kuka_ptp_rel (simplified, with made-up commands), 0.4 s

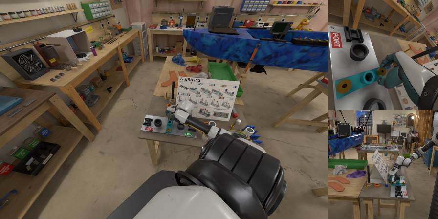R joints -13 47 107 30 -54 23, 409 -437 902, 2 -1 -100, 99 -10 2, 32, tips 14 24 124, 24 70 125, 6 70 125, -10 41 60, -22 41 54. Torso joints 444. Base. Head -41 47. Camera 50 -58 1546, 51 -45 -73, -66 -75 0

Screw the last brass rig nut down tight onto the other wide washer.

PTP_REL {A1 2.72, A2 0.14, A3 -1.24, A4 6.67, A5 -0.85, A6 -9.77}
GRIP(31.2)
SET_ring({ring_x 0.1, ring_y 0.1, ring_z 1.8})
SET_little({little_x 0.8, little_y -2.9, little_z 2.6})
